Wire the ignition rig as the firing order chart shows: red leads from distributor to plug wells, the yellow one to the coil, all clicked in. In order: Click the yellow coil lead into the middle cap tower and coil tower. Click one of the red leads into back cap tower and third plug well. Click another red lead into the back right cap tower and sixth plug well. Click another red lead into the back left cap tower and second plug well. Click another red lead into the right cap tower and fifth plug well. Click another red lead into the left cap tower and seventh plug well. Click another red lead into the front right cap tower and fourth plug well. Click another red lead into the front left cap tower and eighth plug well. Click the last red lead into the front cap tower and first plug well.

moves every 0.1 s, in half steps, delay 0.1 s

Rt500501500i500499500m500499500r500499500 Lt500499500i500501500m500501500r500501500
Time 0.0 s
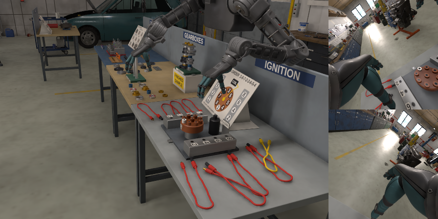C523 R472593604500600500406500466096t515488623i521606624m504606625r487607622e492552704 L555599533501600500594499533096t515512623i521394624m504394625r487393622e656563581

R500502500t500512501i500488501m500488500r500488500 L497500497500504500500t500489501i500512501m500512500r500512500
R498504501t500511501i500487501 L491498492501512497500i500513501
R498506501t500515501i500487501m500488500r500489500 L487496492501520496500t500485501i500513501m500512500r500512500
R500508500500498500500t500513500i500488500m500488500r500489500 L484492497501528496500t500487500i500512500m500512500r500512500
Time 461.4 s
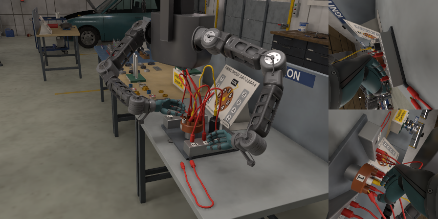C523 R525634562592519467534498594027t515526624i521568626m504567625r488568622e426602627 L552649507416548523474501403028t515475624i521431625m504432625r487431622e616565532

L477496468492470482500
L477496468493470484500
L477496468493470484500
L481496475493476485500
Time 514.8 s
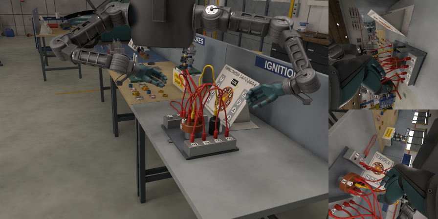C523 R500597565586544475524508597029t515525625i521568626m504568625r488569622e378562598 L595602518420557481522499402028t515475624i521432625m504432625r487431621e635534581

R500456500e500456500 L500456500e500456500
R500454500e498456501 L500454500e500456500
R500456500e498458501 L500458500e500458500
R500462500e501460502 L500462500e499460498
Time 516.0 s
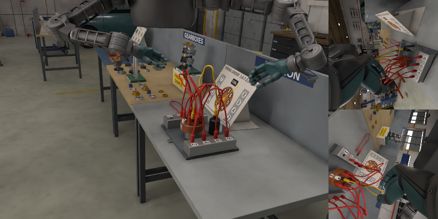C523 R500578565586544475524508597029t515525625i521568626m504568625r488569622e378542598 L596583518420557481522499402028t515475624i521432625m504432625r487431621e635513580

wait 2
B500500499
B500500495
B500500489
B500500482
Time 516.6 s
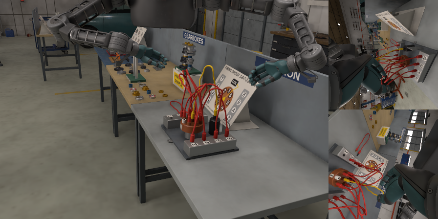C523 R500577565586544474525508596029t515525625i521568626m504568625r488569622e378542599 L595582517420557482521499402028t515475624i521432625m504432625r487431621e634513579

B500500475
B500500468
B500500461
B499501455
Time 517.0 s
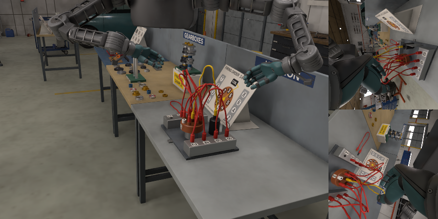C523 R495577566584544467532508594029t515525625i521568626m504568625r488569622e375542610 L586582510419557488514499401028t515475624i521432625m504432625r487431621e629513568

B499501449
B500501444
B500500438
B499500433
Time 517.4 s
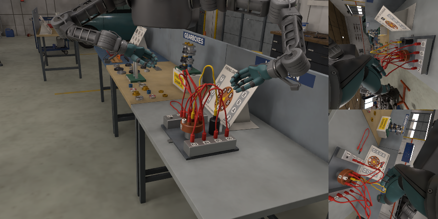C523 R485577567578544456546508589029t515525625i521568626m504568625r488569622e374542630 L567582499418557500499499400028t515475624i521432625m504432625r487431621e618513549

B499500428
B500501424
B500501421
B499500417
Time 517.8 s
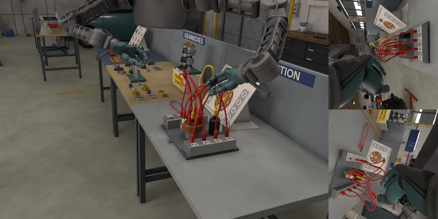C523 R472577572567544441563508577029t515525625i521568626m504568625r488569622e376542657 L538582489420557517479499402028t515475624i521432625m504432625r487431621e598513526

R501500502 B499500414
B499501412
B499501411
B499500410
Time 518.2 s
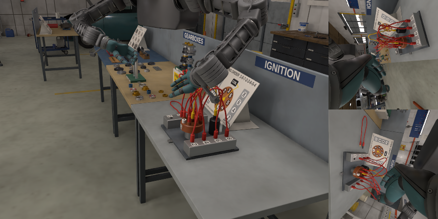C523 R459577581551544426580508560029t515525625i521568626m504568625r488569622e386542687 L503582485426557536456499410028t515475624i521432625m504432625r487431621e569513507

B499500408
B499500408
B499500409
B499500410
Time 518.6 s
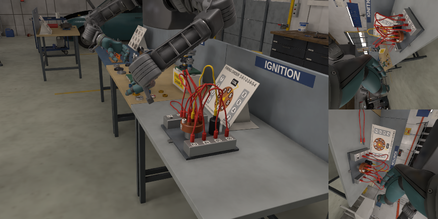C523 R447577595531544415592508538029t515525625i521568626m504568625r488569622e403542715 L465582490438557553434499425028t515475624i521432625m504432625r487431621e534514494

B499500411
B499500413
B499500416
B499500419
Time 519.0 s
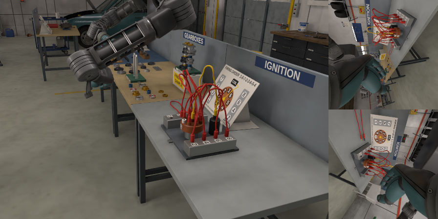C523 R439577610509544411599508514029t515525625i521568626m504568625r488569622e426542737 L431582504453557567418499443028t515475624i521432625m504432625r487431621e500514491

B499500423
B499500427
B499500431
B500500436
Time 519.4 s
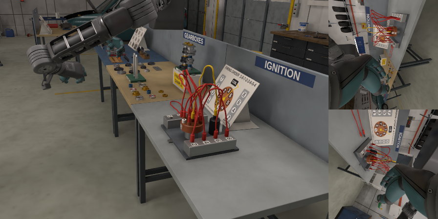C523 R436577624490544411599508492029t515525625i521568626m504568625r488569622e450542751 L405582522468557576408499462028t515475624i521432625m504432625r487431621e470513495

B500500441
B500500447
B499500453
B499499459
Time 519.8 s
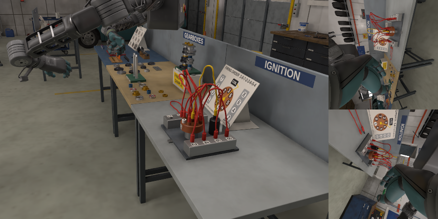C523 R435577635475544414597508476029t515525625i521568626m504568625r488569622e469542758 L388582540481557580403499477028t515475624i521432625m504432625r487431621e449513501

B500499465
B500500472
B500501479
B500500486
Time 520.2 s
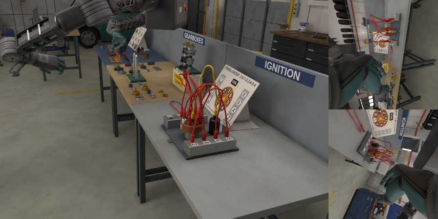C523 R436577642467544416594508468029t515525625i521568626m504568625r488569622e479542761 L380582551488557581401499487028t515475624i521432625m504432625r487431621e438513506

hold
hold
hold
hold
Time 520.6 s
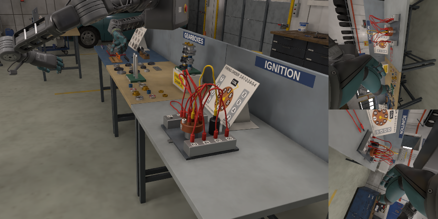C523 R436577643466544417594508466029t515525625i521568626m504568625r488569622e480542761 L379582553490557581401499488028t515475624i521432625m504432625r487431621e437513507

hold
R505496509497504497500 L497502509499502498500i500499500r500501500
R511494520493510492500 L494506521499504496500t500494499i500502500m500501500
R519496527491518486500 L500510532499508496500t500498500m500502500
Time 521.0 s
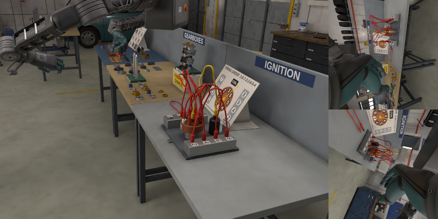C523 R436577644465543417593507464029t515525625i521568626m504568625r488569622e483542762 L378582554491558581401500489028t515475624i521431625m504432625r487432621e436515508

R527500525487522481500 L511514532498510494500t500494499r500501500
R535506522484526478500 L523516532496512493500t500502500
R540510525484528476500 L533520536495512491500t500496499i500502500m500501500
R545512523483530474500 L540524539496512493500t500503501i500500501m501500500
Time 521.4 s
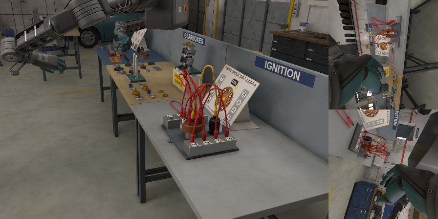C523 R442577649457541419586491450029t515525625i521568626m504568625r488569622e497541767 L381585561499560580400504496022t515471624i521433625m504433625r487433621e434517510

R547516522485528473500 L547526539496512493500
R549520522485528473500 L553526540494510494500m500499500
R551520521485528473500 L557526540494510494500
R554522518486528471500 L561528539494510494500
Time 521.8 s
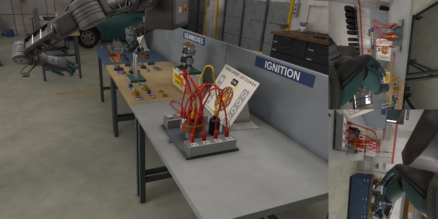C523 R451580654449542424570470436029t515525625i521568626m504568625r488569622e513539770 L391591569508562578400509503024t515473624i521433626m504433625r487433621e435517509

R554524518486526471500 L566530540492510496500
R556526517486526471500 L568530541492510496500
R558530517488526470500 L572532542491510497500
R560530516489526468500 L574532541491508497500
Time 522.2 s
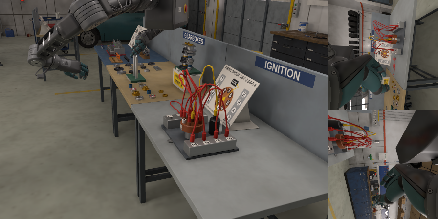C523 R462585658445546430549450428029t515525625i521568626m504568625r488569622e526534771 L405597577516566574401512510025t515473624i521433626m504433625r487433621e436518509

R558530517489524468500 L579534542491508497500
R560532516489524468500 L581534541489506497500
R562536516492524469500 L584536544489506497500
R563536513494524468500 L588536543487506500500
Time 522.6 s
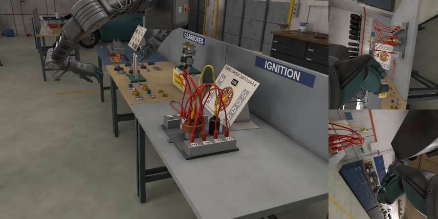C523 R474592661445554436523437426029t515525625i521568626m504568625r488569622e535529771 L421604585520571567402515514025t515473624i521433626m504433625r487433621e436520509

R563538513493524466500 L590538544487506500500
R563538513493524466500 L593538545485504501500
R565540512495524466500 L593538547485502501500
R567542512497524465500 L595538547484500501500
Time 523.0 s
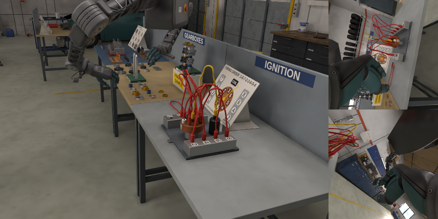C523 R487600664448564443495431428029t515525625i521568626m504568625r488569622e540526770 L440613594523577559403517516025t515473624i521433626m504433625r487433621e436525510

R566544510497524465500 L597540546484500501500e486538521
R564546510500524466500 L602542547482500502500
R564546509500524466500 L602542549482498504500
R566546508501522466500 L602544549480496504500
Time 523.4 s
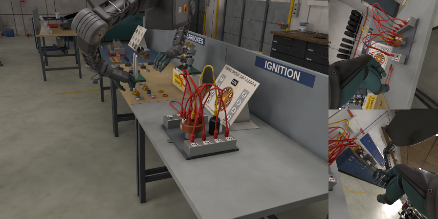C523 R500610667456575450467435432029t515525625i521568626m504568625r488569622e544526769 L460621603522584549402517514025t515473624i521433626m504433625r487433621e433534515

R565548506501522466500 L602544547480496504500
R563550507504522467500 L602544547478496505500
R561552505505524469500 L603544546478494503500
R559554502507524468500 L602546547476492504500
